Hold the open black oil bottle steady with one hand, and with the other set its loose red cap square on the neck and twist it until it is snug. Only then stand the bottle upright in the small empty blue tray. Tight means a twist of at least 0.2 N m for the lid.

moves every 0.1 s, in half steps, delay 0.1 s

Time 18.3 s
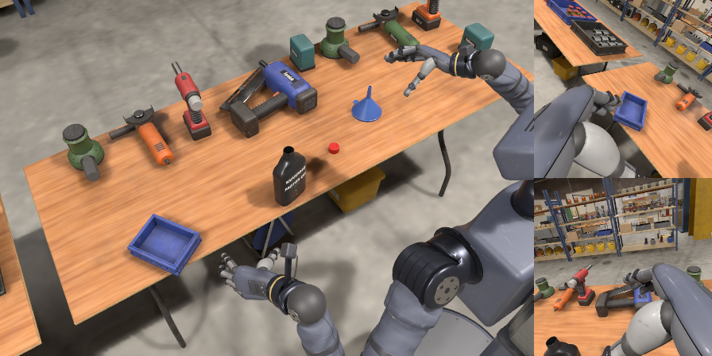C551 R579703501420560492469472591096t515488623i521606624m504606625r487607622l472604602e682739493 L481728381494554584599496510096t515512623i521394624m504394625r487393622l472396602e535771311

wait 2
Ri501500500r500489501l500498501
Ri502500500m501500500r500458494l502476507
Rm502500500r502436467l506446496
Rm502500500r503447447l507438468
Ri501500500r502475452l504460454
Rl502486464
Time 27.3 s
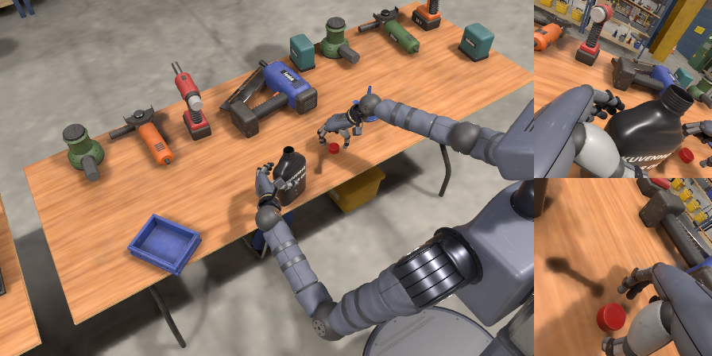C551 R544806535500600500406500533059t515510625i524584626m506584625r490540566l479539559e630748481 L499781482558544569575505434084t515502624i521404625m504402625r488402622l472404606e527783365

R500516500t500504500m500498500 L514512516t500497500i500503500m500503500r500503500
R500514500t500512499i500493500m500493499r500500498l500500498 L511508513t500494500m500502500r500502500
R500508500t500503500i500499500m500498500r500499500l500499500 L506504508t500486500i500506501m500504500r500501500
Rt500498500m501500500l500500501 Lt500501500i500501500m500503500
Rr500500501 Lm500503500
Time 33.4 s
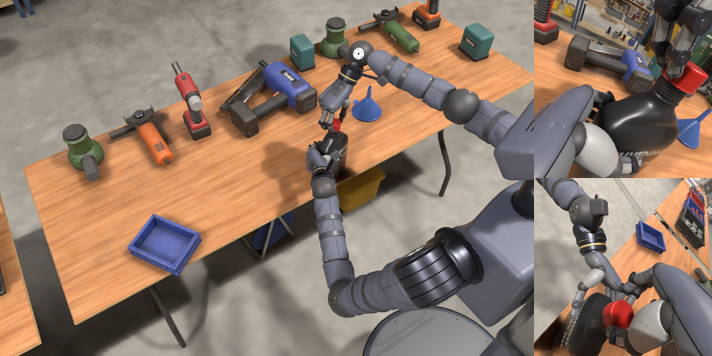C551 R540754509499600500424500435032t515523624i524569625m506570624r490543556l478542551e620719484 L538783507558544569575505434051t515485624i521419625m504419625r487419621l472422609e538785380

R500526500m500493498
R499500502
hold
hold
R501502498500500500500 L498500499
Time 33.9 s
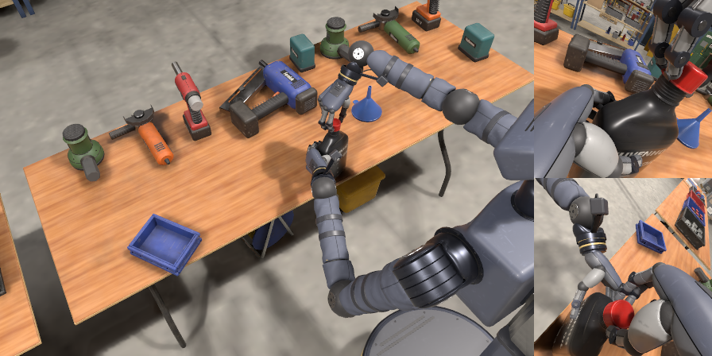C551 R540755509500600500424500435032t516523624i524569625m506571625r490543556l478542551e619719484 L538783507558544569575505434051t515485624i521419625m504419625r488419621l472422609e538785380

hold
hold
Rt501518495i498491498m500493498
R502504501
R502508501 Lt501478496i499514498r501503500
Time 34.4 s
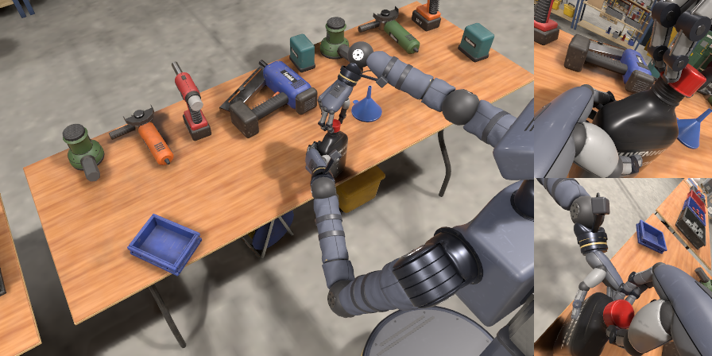C551 R540755509500600500424500435032t515523624i524570625m506571625r490543556l478542551e620720484 L538783507558544569575505434051t515485624i521419625m504419625r488419621l472422609e538785380

R502512501t501514497i499492498m500494499
R500512500
R500510500
hold
hold
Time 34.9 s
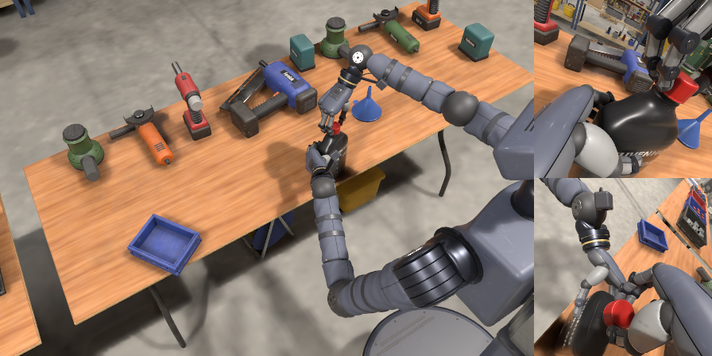C551 R540758509500600500424500435032t515524624i524570625m506572625r490543556l478542551e620721484 L538783507558544569575505434051t515485624i521419625m504419625r488419621l472422609e538785380

hold
R500498500500504500500
R499500502500526500500t502517496i498491498m500492497
R500500500500552500500t503517496i498490498m500491497
R502500501498568501500
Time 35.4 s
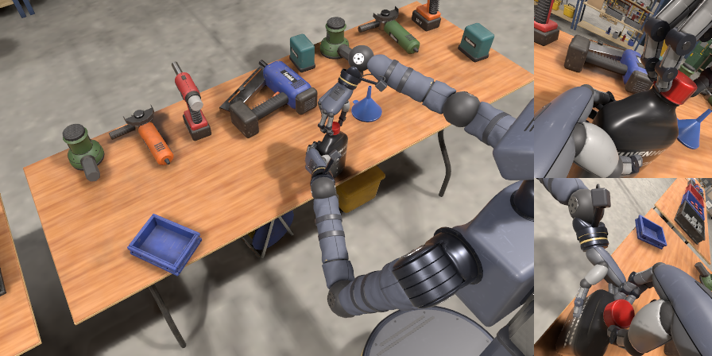C551 R540758509500600501416501445032t514524624i524570625m506572625r490543556l478542551e626726487 L537783507558544569575505434051t516485624i521419625m504419625r488419621l472422609e537785380

R502500501498580501500t504519495i498489497
R500500500500592500500t503517496i499490497
R501500498500600500500e546514514
R501502498499600502500t502520495i498488497m500490496
R498500499499600502500t503522494i498486497m500488496
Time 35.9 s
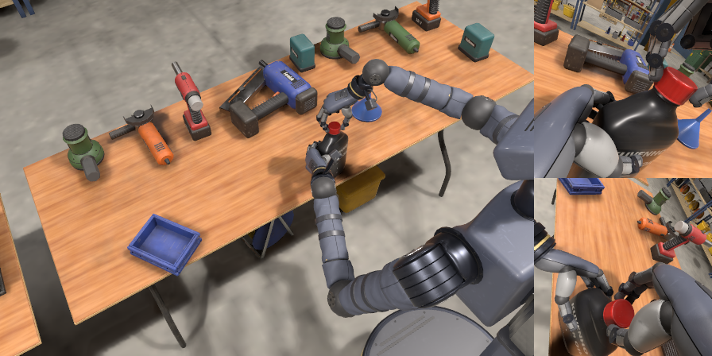C551 R540758509501600501403501523032t515524624i524570625m506572625r490543556l478542551e639732491 L538782507558544569575505434051t516485624i521419625m504419625r488419621l472422609e537785380

R498500501499602502500t503525492i498485496m500487495
R498500501500602500500
R499500502500600500500
R499500502500600500500e430482469
R499500502502602501500
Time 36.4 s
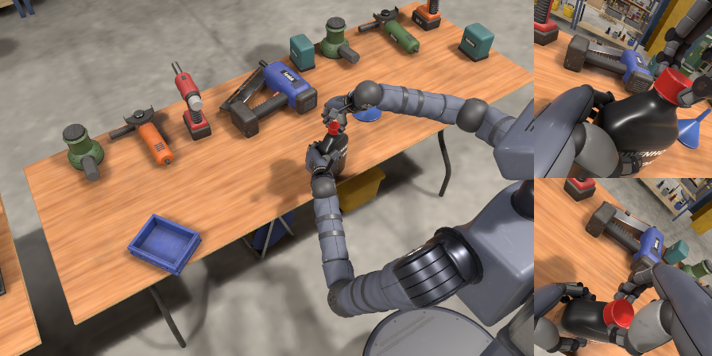C551 R540758509500600499460501591031t516525624i524570625m507572625r490543556l478542551e626731486 L538782507558544569575505434051t515485624i521419625m504419625r488419621l472422609e537785380

R500502500502600499500e420450460
R501502498500594500500t502518495i498489497m499490497e429428463
R503500503502564501500t501506499i499496499m500497499 Lt502477495i499513498r499503500
R503500503502528501500t500499500i500501500m500501500e477478486
R503500503500508500500t500498500i500502500m500502500
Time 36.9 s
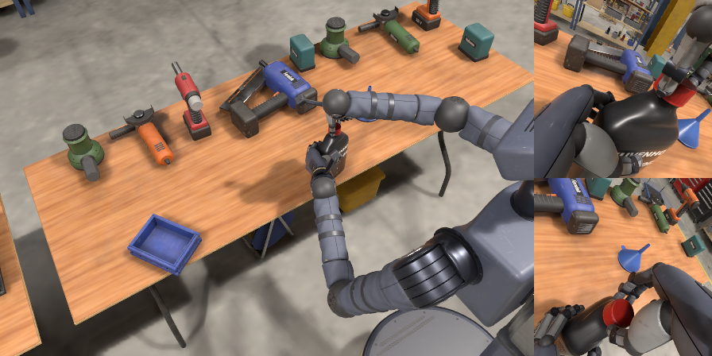C551 R540758509500600500533500594033t516523624i524570625m506572625r490543556l478542551e612720478 L538782507558544569575505434051t515486624i521420625m504419625r488419621l472422609e538785380

Rt500498500i500504500m500504500
Rt499497500i500504500m500505500
R498500499500492500500t499495500i500506500r500498504l501498503
R498498499502458501500t498494500i499504500l500499503e540478536
R500500500500420500500t499496500r500498507l500499504
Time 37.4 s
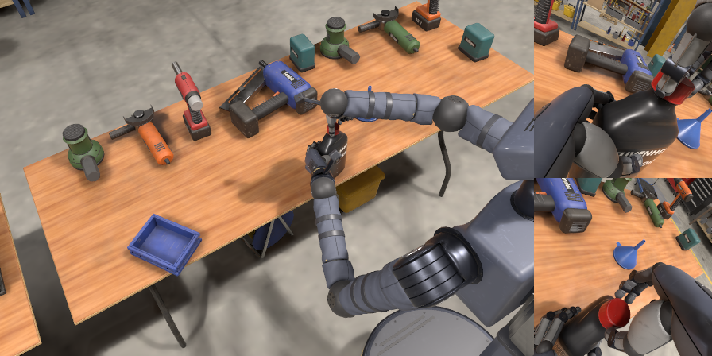C551 R540758509500600500529500596044t516518624i525577626m507577625r490542558l478541552e615718481 L537783507557544569575505434051t516485624i521419625m504419625r487419622l472422609e538785380

R504502501498402499500t499499500r500500504l500499502e587492561
R502502501498398499500r500500503l501498504
R501498498500396500500t500501500r500500502
R499498498500396500500r500500502l501499503
R501500498499398502500r500500502
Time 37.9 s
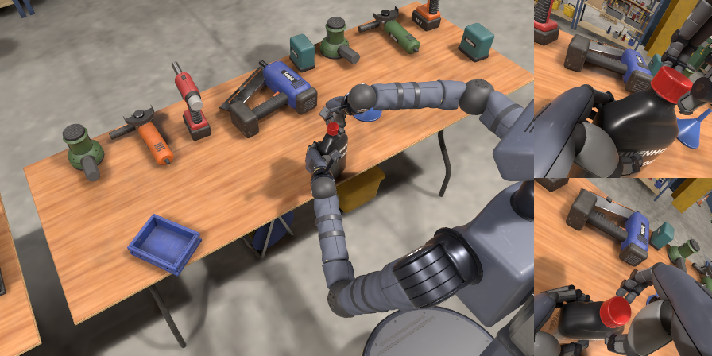C551 R540758509501600500443500582047t515516624i524578626m507578625r490541564l479539558e636719493 L538783507558544569575505434051t516485624i521419625m504419625r487420622l472422609e537786380

R500500500498398501500r500500502l500500502
R500498500499402502500 Lt500478496
R498498501499408502500r500499501
R498500501499410502500
R498500499499410502500e460504485
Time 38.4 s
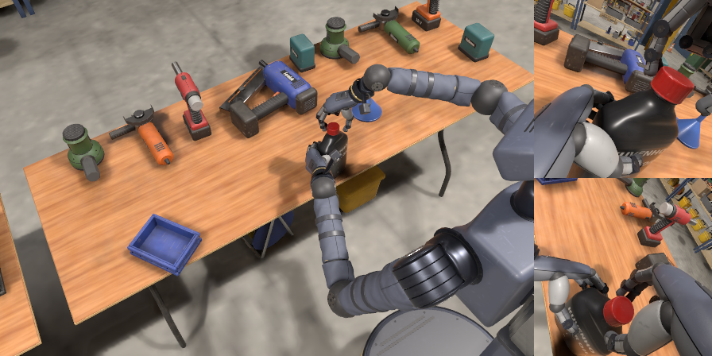C551 R540759509501600500400501508047t515516624i524578626m507578625r490541566l479539560e640723494 L538783507557544569575505434051t516485624i521419625m504419625r487420622l472422609e538786380

R500498500499414502500t500505500i500495500m500495500
R500498500500422500500
R500500500500428500500i500495500m500495500
R500500500500446500500t500504500i500494500m500501500
R500500500502474501500i500494500
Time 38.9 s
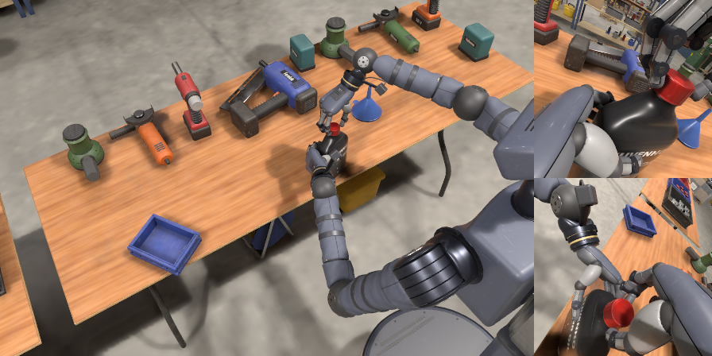C551 R540758509500600500420500439038t515520624i524573626m506574625r490540566l479539560e622719485 L538783507558544569575505434051t515485624i521419625m504419625r487420622l472422609e538785380

Rt500503500i500499500
Rt500499500i500498500m500499500
R501502502500516500500t501508499i499494499m500494499r500500499l500501499
R499502502500542500500t501512497i499491498m500492498r500500497l501500497e562520533
R502500501500560500500t501513497
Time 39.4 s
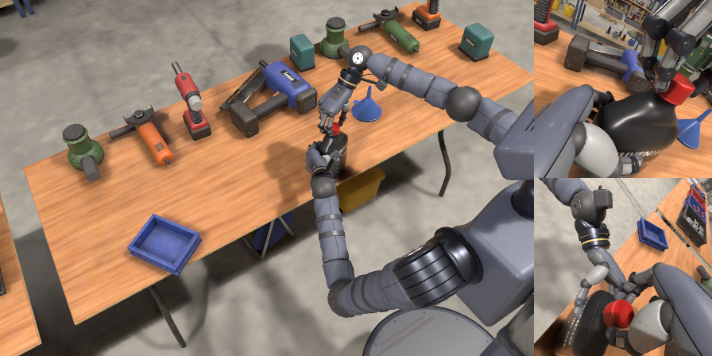C551 R540758509500600500419500441034t515523624i524571626m507573625r490540566l478539559e627720488 L538783507558544569575505434051t516485624i521419625m504419625r487420622l472422609e538785380

R504500501500572500500t502515497i499490498m499493498r500500497l501501497
R502502501500580500500t502517496i499489498m499491498r500500497l501500497
R500502500500586500500t503521494i498488497m499490497 Lt499478496m500505500r501503500
R500502500500588500500t503523493i498486496m500488496r500500497l500500498
R501502502499588502500t503525492i498485496m500488496r500500497l500500498
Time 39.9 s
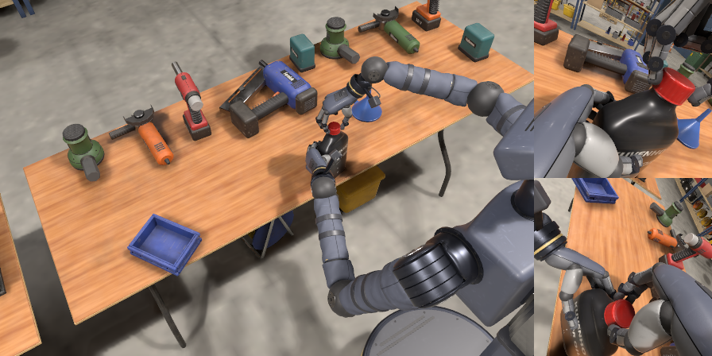C551 R540758509501600500400501508031t515525624i524570626m506573625r490540561l479539555e642721494 L538783507558544569575505434051t516485624i521419625m504419625r488420622l472422609e538785380

R501502502499590502500l500500498
R499502502500594500500r500501497l500501498
R499502502501598498500i497486496
R499502502500600500500
R499502502500602500500
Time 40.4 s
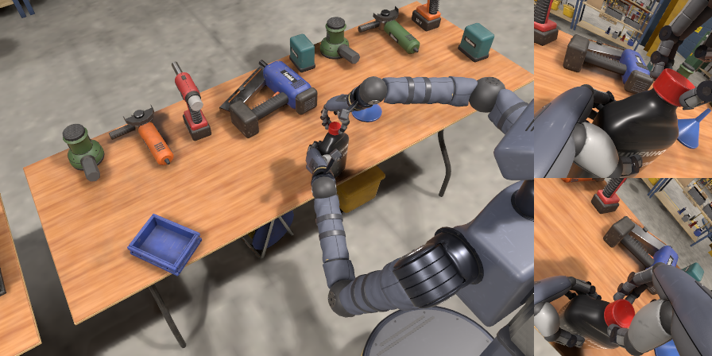C551 R540758509500600500441500580031t515525624i525569626m506572625r490541557l479540552e634718492 L538782507558544569575505434051t515486624i521419625m504419625r488420622l472422609e538785380

R499502502500600500500r499501499l500501499e418488459
R501502502501590498500
R502502501501576498500t507525492e435480458
R502502501500562500500t510525492m499487496r500502499e448472463
R501502502500550500500t513525493i497489497
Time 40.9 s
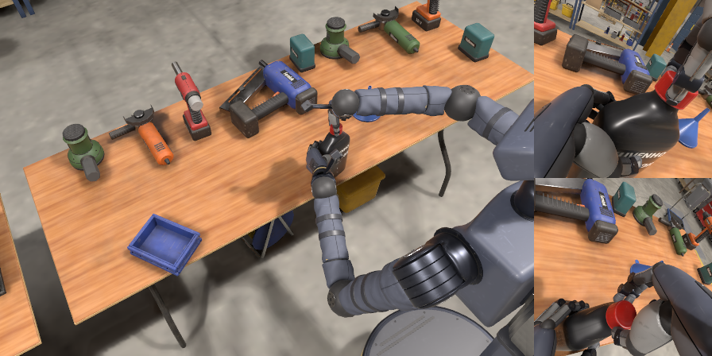C551 R540759509500600500516500599030t508525623i525567625m507573625r490542556l478541551e616713481 L538782507558544569574505433051t514486624i521420625m504419626r488419622l472422609e537785380

R501502502498530499500
R502502501498512499500t515526492 Lt502477496l500502500
hold
Rt516526492
Rt514523493i498491497m499489496
